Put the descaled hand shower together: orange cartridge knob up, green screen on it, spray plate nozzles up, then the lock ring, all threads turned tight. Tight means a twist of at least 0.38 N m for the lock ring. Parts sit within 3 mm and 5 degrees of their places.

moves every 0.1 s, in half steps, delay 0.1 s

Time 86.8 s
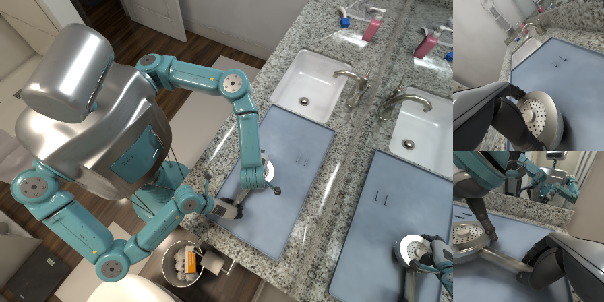C563 R503712300531587538578500438017t515529624i521561626m504562626e412687253 L528707331500600500469500405096t515519621i521388622m504391624e505636373

L500502500500516500500t500479506i500514504m500506501
L500502500500534500500t500478505i500515504m500508501
L500504500500564500500
L500504500500590500500t499479505e510472550
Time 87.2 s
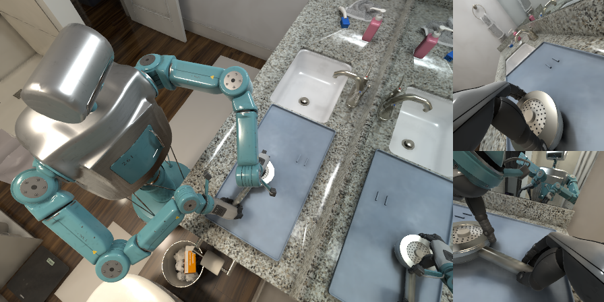C563 R503712300531587538578500438017t515529624i521561626m504562625e412687253 L528707331500600500453500412096t516516621i521390622m504391624e505635375

L500504500500604500500
L500502500500606500500e510474572
L500502500500606500500
L500504500500606500500e504484585
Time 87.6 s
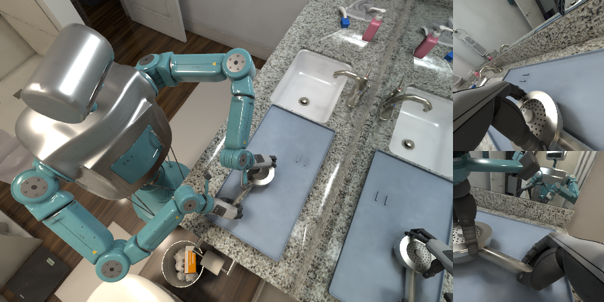C563 R503712300531587538578500438017t515529624i521561626m504562625e412687253 L528707331500600500406500466096t516517621i521390622m504391624e508629387

L498504501500606500500e503506598
L498504501500604500500
L498504501500604500500e494528596
L499504503500604500500
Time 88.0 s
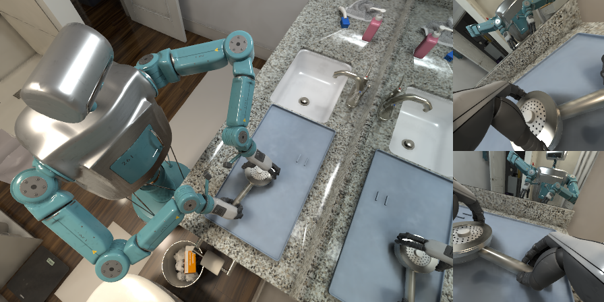C563 R503712300531587538578500438017t515529624i521561626m504562625e412687253 L527707331500600500409500541096t515516621i521390622m504391624e508629406

L501504502500592500500
L501504502498576501500
L501504502499568503500
L503504501500564500500
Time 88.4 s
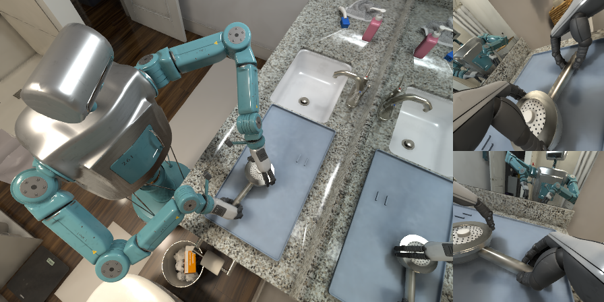C563 R503712300531587538578500438017t515529624i521561626m504562625e412687253 L527707331500600500450500587096t515516621i521390622m504391624e507630418

L503504501500560500500e503528505
L502502499500558500500e505556511
L502504499499562503500t499480505i498513504m502508501e506572506
L502502499499574503500e507574489
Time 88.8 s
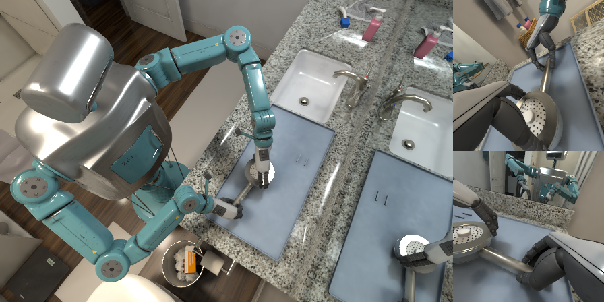C563 R503712300531587538578500438017t515529624i521561626m504562625e412687253 L527707331501600501492499600096t515516621i521390622m504391624e507635420

L500502500499582503500
L500502500499570503500
L500502500499550503500
L500502500499538503500
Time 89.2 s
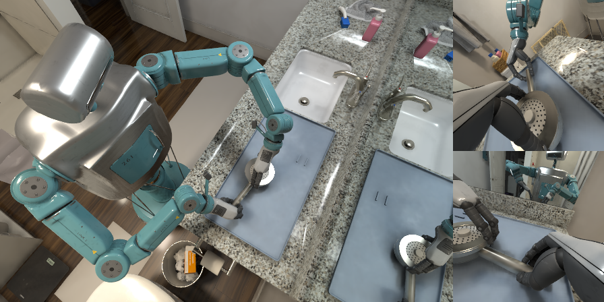C563 R503712300531587538578500438017t515529624i521561626m504562625e412687253 L527707332501600500542500591096t516517621i520390622m504391624e508646415

L499502498500536500500
Rt502517495 L499502498500538500500
L498502501501538502500t495480504i501513504
L498502501499538503500
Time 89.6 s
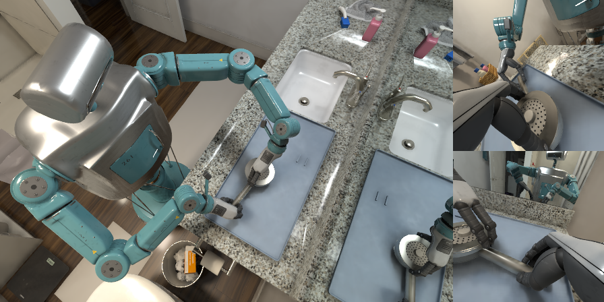C563 R503712301531587538578500438017t516529624i521560626m504562625e412687253 L528707332501600500563500578096t519517621i519390622m504392624e509648409

L498502501498538501500t492480504
L498502501500528500500
L497502499
Lt491480504
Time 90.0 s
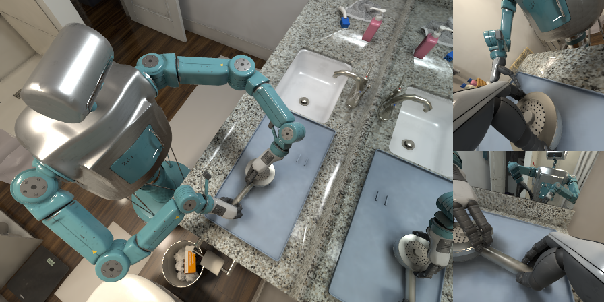C563 R503712301530587538578500438017t516528625i521560625m504561625e412687253 L528707332500600499577500564096t518517621i519391622m503392624e510650402

hold
Rt501515496i500493498m500497499 Lt493484504i502510503m502506501
Rt500506499i500497499m500499500 Lt498494502i501504502m501502501
R503498498t500499500i500501500m500501500 L499500498t501500500i500499500m500499500
Rm500501500 L500498500t501500499i500499499m500499499
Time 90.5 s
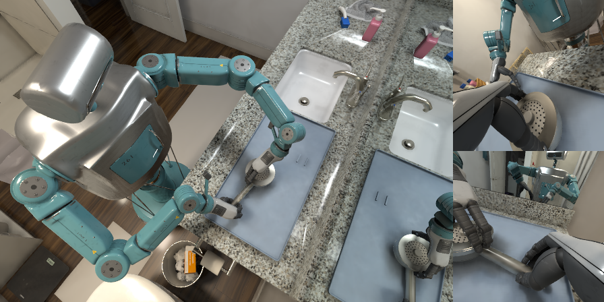C563 R503712301530587538578500438019t516527625i521560626m504561625e412687253 L527707332500600500577500564096t517518621i520390622m503391624e510650402

R503496498t500499500i500502500m500502500 Lt500501499i500498498m500498498
R502494499t500499500i500503500m500503500 L500494500t499502498i500498498m500497498
R500490500t500496500i500506500m500506500 L499490498t499505497i500495497m500495497
R498478501t500491499i500512500m500511500 L500474500t498508494i501490493m501490493e503482501
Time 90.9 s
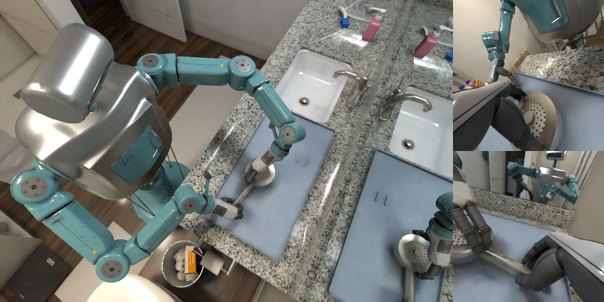C563 R503711300530587538578500438024t516525625i521563625m504564625e413687253 L527707332500600500578500563096t518520619i519388620m503388622e510650402

R498464501t500487499i500516500m500515500 L500460500t499508495i501491494m501491493e500474504
R497454499t500485500i500518500m500517500 L498448508498498497500t496505496i501494496
R491450496i500513500m500513500 L493446516496494493500t499503498m500497499
R473450491m500508500 L488448534491488486500
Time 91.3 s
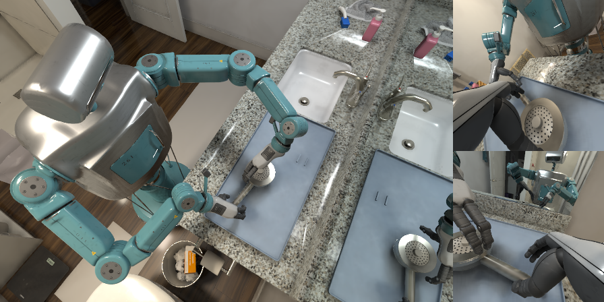C563 R503703300531587538578500438057t516510625i521582626m504582625e414684252 L527698332502600499578500563096t515529613i520379614m504379615e510645403

R456450483 L484450546487484482500m500499500
R443448477i500501500 L478450554484482479500
R437448476 L476450555483482477500
R439450475e474474462 L476454553484482479500
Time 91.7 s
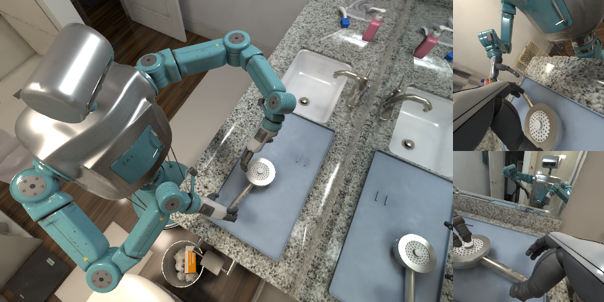C563 R493693297531587538578500438065t516506625i521586626m504587625e411681247 L524687342516598490569496572096t515529613i521378614m504377615e506641422

R443452477 L477458550484484482500
R456464483 L481468538488488484500
R471478488 L490478525492492491500
R486488492 L496488512497494495500
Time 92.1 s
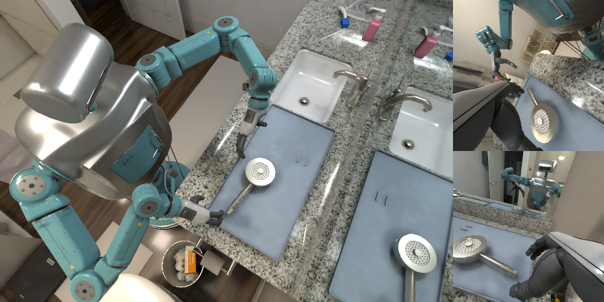C563 R482684293531587538578500438065t516506625i521586626m504587625e406677240 L520679351530594483560495580096t515529613i521378614m504377615e498639441

R492492495 L498494508498496497500
hold
R497498499 L499498503
hold
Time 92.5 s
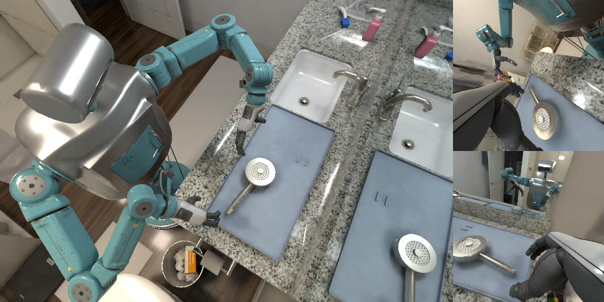C563 R481682292531587538578500438065t516506625i521586626m504587625e405676239 L520678353533593482558495581096t515529613i521378614m504377615e495639444

hold
hold
hold
hold
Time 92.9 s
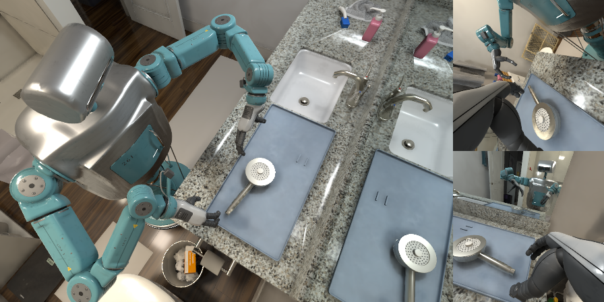C563 R480682292530587538578500438065t516506625i521586626m504587625e405676239 L520677353533593482558495581096t515529613i521378614m504377615e495639444

hold
hold
hold
hold
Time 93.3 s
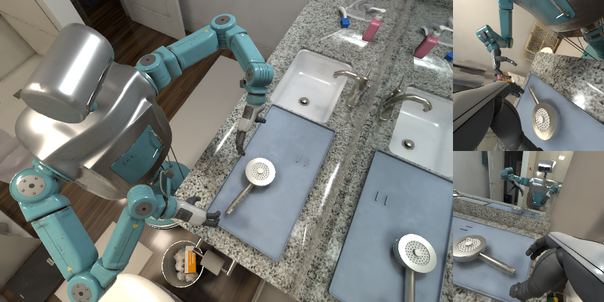C563 R480682292530587538578500438065t516506625i521586626m504587625e405676239 L520677353533593482558495581096t515529613i521378614m504377615e495639444

done
